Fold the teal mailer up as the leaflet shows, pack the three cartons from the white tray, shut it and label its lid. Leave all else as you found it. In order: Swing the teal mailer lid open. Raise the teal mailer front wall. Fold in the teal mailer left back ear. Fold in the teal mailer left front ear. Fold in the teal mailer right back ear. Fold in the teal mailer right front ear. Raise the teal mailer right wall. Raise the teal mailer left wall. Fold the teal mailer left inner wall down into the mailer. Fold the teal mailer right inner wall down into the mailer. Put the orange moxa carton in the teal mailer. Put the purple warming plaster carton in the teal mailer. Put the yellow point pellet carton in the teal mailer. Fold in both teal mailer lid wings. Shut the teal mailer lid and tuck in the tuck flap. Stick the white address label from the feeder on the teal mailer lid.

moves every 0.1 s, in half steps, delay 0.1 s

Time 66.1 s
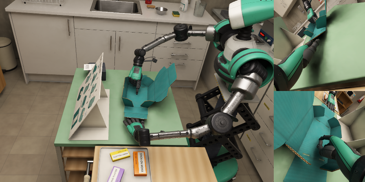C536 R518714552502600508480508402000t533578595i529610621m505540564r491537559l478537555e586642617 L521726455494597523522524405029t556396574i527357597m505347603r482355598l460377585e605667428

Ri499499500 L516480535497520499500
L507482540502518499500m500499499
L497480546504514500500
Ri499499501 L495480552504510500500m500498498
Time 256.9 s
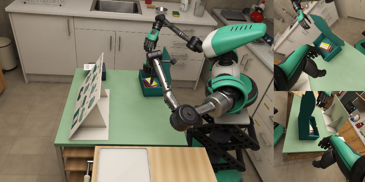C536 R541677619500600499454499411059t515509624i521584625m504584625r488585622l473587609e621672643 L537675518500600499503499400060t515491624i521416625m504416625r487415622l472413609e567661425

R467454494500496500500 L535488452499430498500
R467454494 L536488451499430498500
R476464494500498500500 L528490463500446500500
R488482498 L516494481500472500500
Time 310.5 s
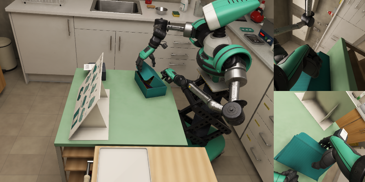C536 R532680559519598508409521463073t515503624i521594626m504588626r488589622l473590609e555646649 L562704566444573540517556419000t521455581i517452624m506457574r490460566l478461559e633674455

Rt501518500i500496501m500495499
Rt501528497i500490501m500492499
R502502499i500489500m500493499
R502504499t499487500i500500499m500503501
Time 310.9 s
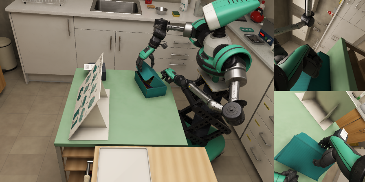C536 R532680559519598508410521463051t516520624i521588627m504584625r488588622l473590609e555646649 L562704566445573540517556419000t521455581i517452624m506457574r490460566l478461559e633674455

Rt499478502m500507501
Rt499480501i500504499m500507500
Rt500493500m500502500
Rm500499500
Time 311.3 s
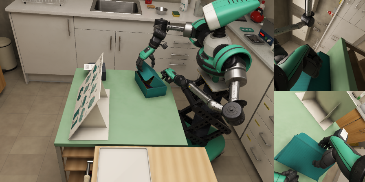C536 R532680559519598508410521463065t515508625i521587626m504588625r488588622l473590609e555646648 L562704566444573540517556419000t521455581i517452624m506457574r490460566l478461559e633674455

hold
L496502500
L489502500
R503504501498498501500 L486500501
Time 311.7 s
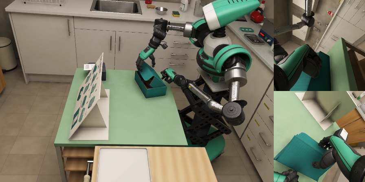C536 R532680559519598508410521463067t515506624i521588625m504588625r488588622l473590609e555646648 L561704566444573540517556419000t521455581i517452624m506457574r490460566l478461559e633674455

R505508502497498503500 L486500501
R508510503498498505500 L487500501
R510512503498500505500
R512512502498500505500
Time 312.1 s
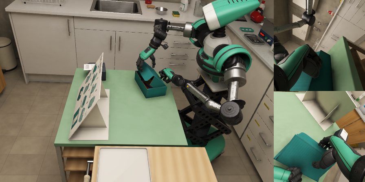C536 R532681559517598507410518462067t515506624i521588625m504588625r488588622l473590609e555647650 L558704566445573540517556419000t521455581i517452624m506457574r490460566l478461559e630674455

R512512504498500505500
R510514504498500505500i500499500
R508516503498500505500 L500502500
R505518502498500505500
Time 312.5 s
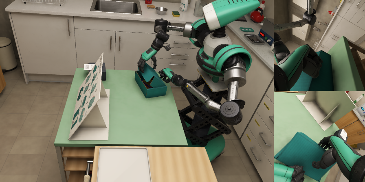C536 R534684560513599505409514461067t515506624i521588625m504588625r488588622l473590609e556648652 L558704566444573540517556419000t521455581i517452624m506457574r490460566l478461559e630674455

R505520502500500504500
R504522500499500503500
R503522501
R500524500
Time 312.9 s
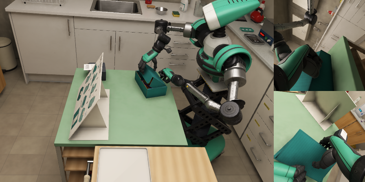C536 R535687560510599504408511461067t515506624i521588625m504588625r488588622l473590609e556650653 L558704566445573540517556419000t521455581i517452624m506457574r490460566l478461559e630674455

R497524499501500497500
R497522499502500495500i500498501m500499499
R497522499503500492500
R497518499503500492500
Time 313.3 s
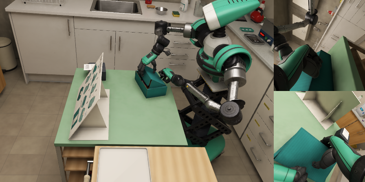C536 R535691560511599504409511461067t515506624i521588625m504588625r488588622l473590609e557652653 L558704566444573540517556419000t521455581i517452624m506457574r490460566l478461559e630674455

Rm500499500
Ri501497500
hold
Rt500501500m500499501
hold
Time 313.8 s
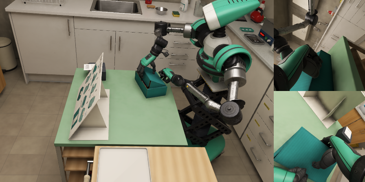C536 R534693560515599506409516462067t515506624i522587626m504587625r488588622l473590609e556652652 L558704566445573540517556419000t521455581i517452624m506457574r490460566l478461559e630674455

Rt500497500i500502500m500503501r500504500l500503499
R499508498t500491500i500509500m500511500r500509500l499507497
R495512498499500503500t500485499i500514499m500515499r500512499l499510496
R492512497497500508500t500485498i499512499m500510499r500510499
R490510497496500510500t500489498
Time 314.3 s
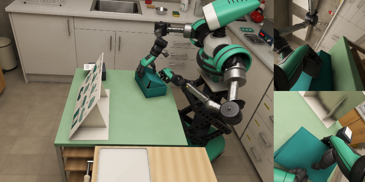C536 R534694560514599506409516462085t515497624i522597626m504597626r488597622l473595607e556653652 L558704566444573540517556419000t521455581i517452624m506457574r490460566l478461559e630674455

R490508497494500513500i500501500r500502500
R490508497493500516500t500499500i500498501
R490508497495500515500t500504501
R492510497494500513500t500507502
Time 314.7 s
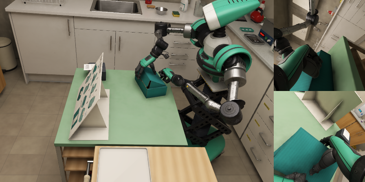C536 R531695559506600502408506461096t515483621i521603625m504601625r488602621l472600605e557654653 L558704566444573540517556419000t521455581i517452624m506457574r490460566l478461559e630674455

R492508497494500513500t500509503e503498507
R490506497496500510500t501510503
R487498494497500510500t501511503
R483494490497500508500t501512503
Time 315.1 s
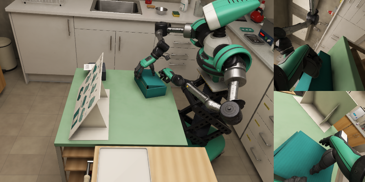C536 R530696558498600499408498461096t514485622i521601626m504601625r488602621l472600605e557654654 L558704566444573540517556419000t521455581i517452624m506457574r490460566l478461559e630673455

R468492485497500508500t501510503
R455494484496500510500t501508502
R452498482t500504501
R457504485497500508500t500502500
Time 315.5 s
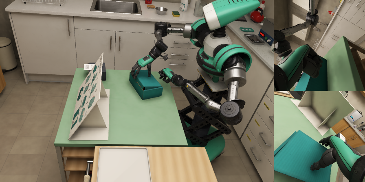C536 R525694556494600498408494461092t515495625i521601626m504601625r488602621l472600605e557654652 L558704566444573540517556419000t521455581i517452624m506457574r490460566l478461559e630674455

R470510488t500501500
R483516496498500505500
R493516499
R498516501
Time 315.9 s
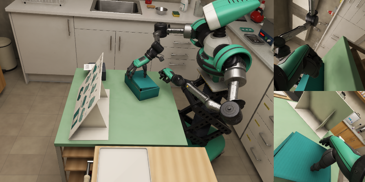C536 R517695553490599496409489461094t515492624i521601626m504601625r488602621l472600605e556655650 L558704566444573540517556419000t521455581i517452624m506457574r490460566l478461559e630674455

Rt500505501
hold
hold
hold
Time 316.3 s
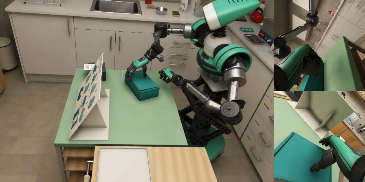C536 R517695552490599496409489461095t515491624i521601626m504601625r488602621l472600605e556655650 L558704566444573540517556419000t521455581i517452624m506457574r490460566l478461559e630674455

R503506503498502505500t500509502i500497500m500494501r500494500l500495502 L493462488497494488500
R506502504t500514501i500491500m500488500r500488500l500490504 L485428474497488477500
R506504504498500505500i500490499m500488500r500487500l500495502 L483422446495486472500
R506506504t500511500i500491499m500495500r500494500l500498501 L483440419494486470500
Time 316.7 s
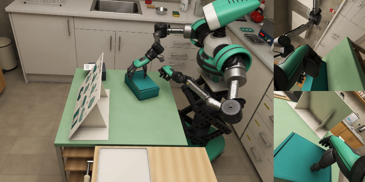C536 R518695553489599495409488461086t515495624i521596626m504595625r488596621l473592608e556655651 L557697564448577537524554419000t521455581i517452624m506457574r490460566l478461559e629668453

R506508504t500505500i500497500m500497500r500497500 L488448399494486470500
R505508502t500506500i500498500 L498452393497486471500
R506508504t500504500i500498500m500499500 L514454395497486471500
R506510504t500510501i500494500m500498500 L524456398497486471500
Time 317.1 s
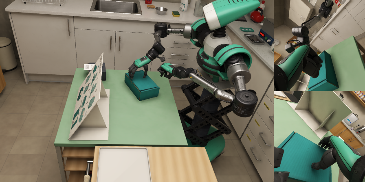C536 R519695553488599494409487461072t515501624i521589625m504588625r488588621l473590609e557655652 L556686545462588529542545421000t521455581i517452624m506457574r490460566l478461559e638650448

R506510504501500497500t501517500i500491500m500495500 L528458403497486471500
R505512502503500492500t500503500i500501500m500499500 L525464412496488474500
R500516500506500487500m500501500e494492490 L514478443497494482500
R496518500508500482500t500496500 L504494477
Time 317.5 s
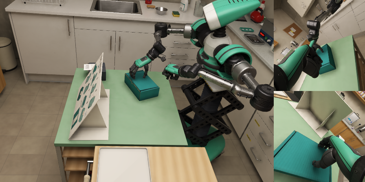C536 R520695554490599495409489461058t515510624i521582625m504585625r488588621l473590609e557655652 L562677525477594525557534425000t521455581i517452624m506457574r490460566l478461559e655640447

R496518500510500481500t500496500
R498514501507500484500t500495500
R503510501505500491500m500501500
hold
